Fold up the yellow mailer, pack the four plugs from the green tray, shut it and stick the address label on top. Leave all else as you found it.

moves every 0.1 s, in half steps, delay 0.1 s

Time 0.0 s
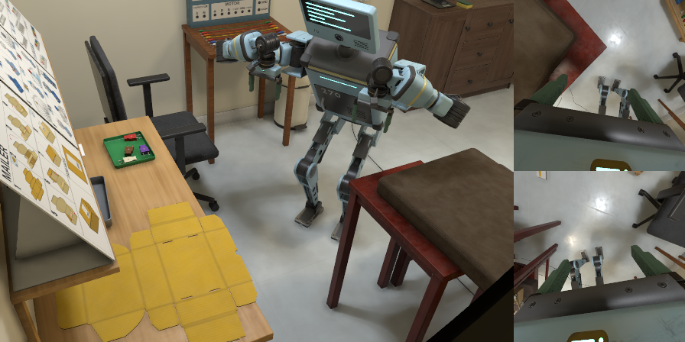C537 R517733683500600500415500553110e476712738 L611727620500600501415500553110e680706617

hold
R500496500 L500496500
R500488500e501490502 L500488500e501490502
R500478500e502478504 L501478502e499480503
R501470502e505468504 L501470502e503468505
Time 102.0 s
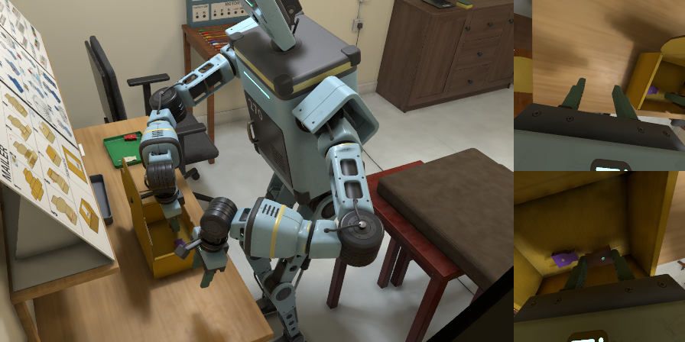C537 R446757515507598518457487590044e438692582 L473738450478597505457486589050e561682433

R500526500500500500500
R500520500500500500514
R500510500500500500511 L500498500
hold
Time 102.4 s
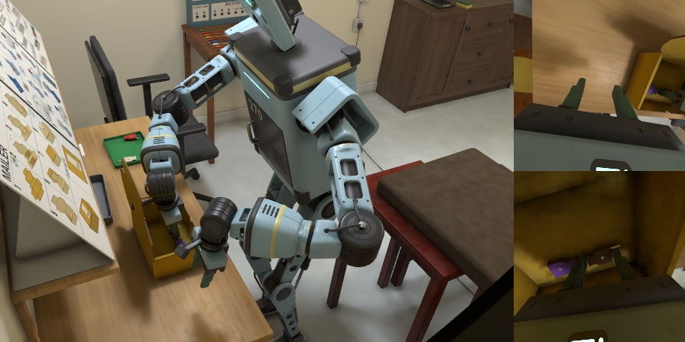C537 R446762515507598517457487590055e439694581 L473738450478597505457486589050e561682432

hold
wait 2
R500480500
R500458500
R502436499
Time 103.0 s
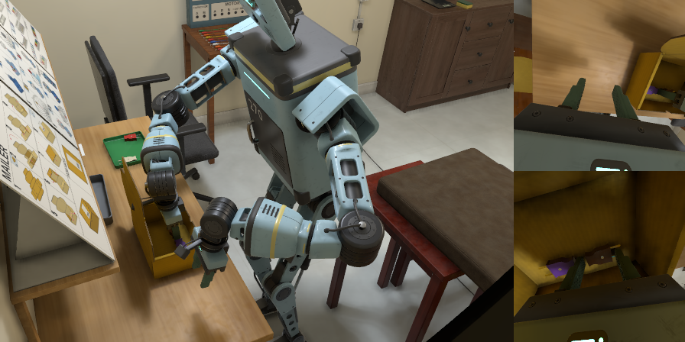C537 R446761515507598518457487589055e439694581 L473738450478597505457486589050e561682432

R504422507
R497426529497492499500
R487442554495482496500e454474559
R475464582491474491500
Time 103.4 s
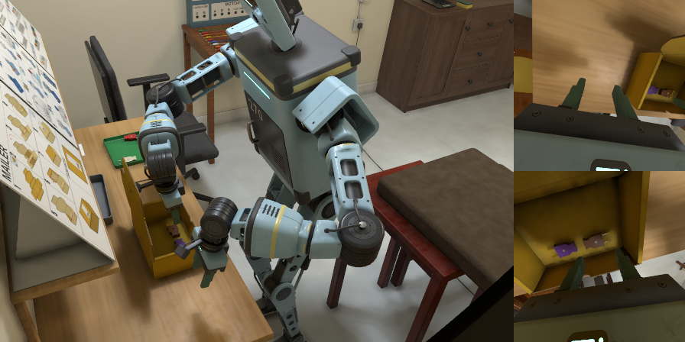C537 R447745518507598517455488589055e434688585 L473738450478597505457485589050e561682432

R464484601488466490500
R451494606487462491500
R436498600487462491500
R421500587487462491500
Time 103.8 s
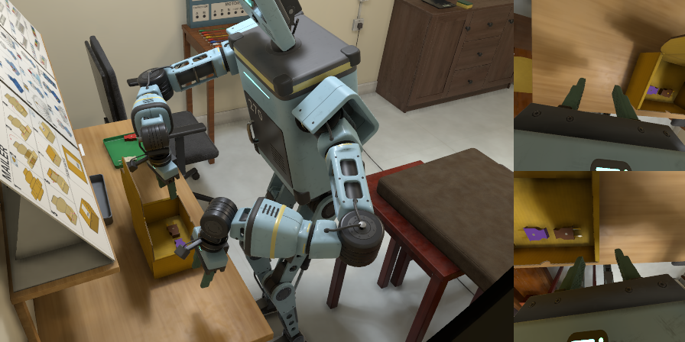C537 R439740538509599509435499576055e423686608 L473738451478597505457486589050e561682432

R412504578487460493500e488486600
R414504582487460493500e495484597
R425504590486462494500e503488599
R435506598485462497500e510492605
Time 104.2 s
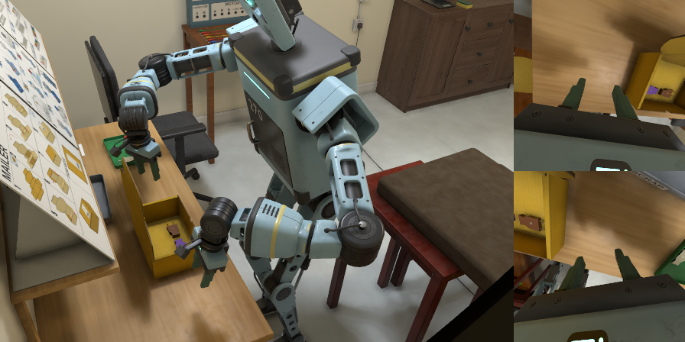C537 R421740557513599502416510553055e420684632 L473738450478597505457485589050e561682432

R445506604485462497500e518490605
R451506608486462498500
R457504609484462499500
R461508614488462499500
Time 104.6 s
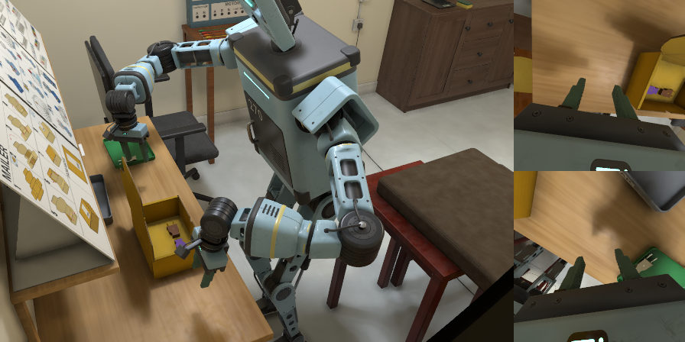C537 R409741579516599494405517525055e424682655 L473738450478597505457486589050e561682432

R462508616492462502500
R462508616493460504500
R463510613496460505500
R464514610496462505500e532480549
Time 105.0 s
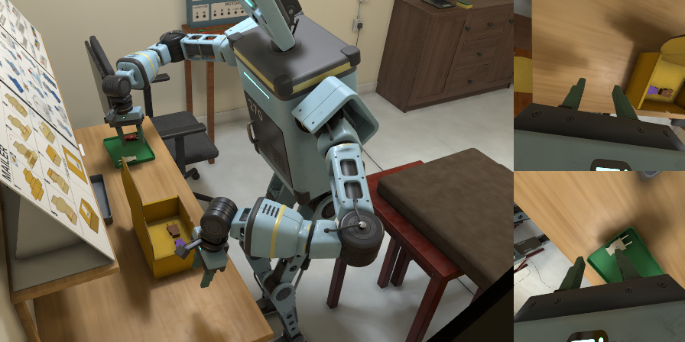C537 R401743605517598491402517495055e433679673 L473738450478597505457486589050e561682432

R465516603495464503500e527480540
R467520593495470503500
R468526583496476502500
R469534576498486501500
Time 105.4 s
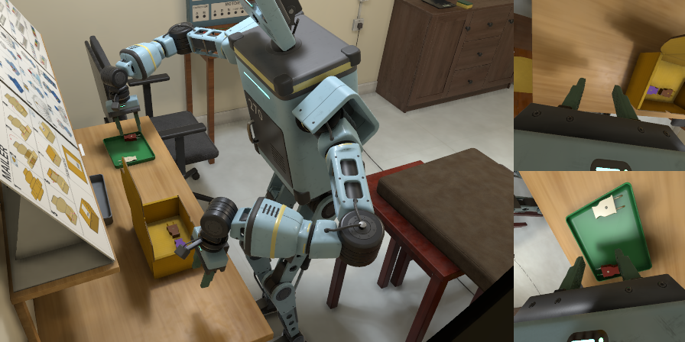C537 R393746627517598492406514469055e439676682 L473738450478597505457486589050e561682432

R471542566
R481528541
R493508513501500502500
hold
